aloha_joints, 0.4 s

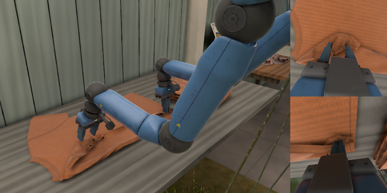R joints -5 30 61 1 -99 4, 581 -173 26, -14 0 -99, 1 -100 0, 4. L joints 6 16 89 2 -81 -6, 616 266 68, 39 0 -92, 0 -100 0, 47. Torso joints 706. Base. Camera -168 752 652, 63 -65 -42, -72 -70 0
[0.111, 0.276, 1.545, 0.042, -1.419, -0.105, 0.50, -0.079, 0.530, 1.068, 0.012, -1.734, 0.073, 0.05, 0.706, 0.000, 0.000, 0.000]

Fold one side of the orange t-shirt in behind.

[0.144, 0.092, 1.698, 0.083, -1.181, -0.148, 0.50, -0.079, 0.531, 1.063, 0.012, -1.731, 0.072, 0.06, 0.706, 0.000, 0.000, 0.000]
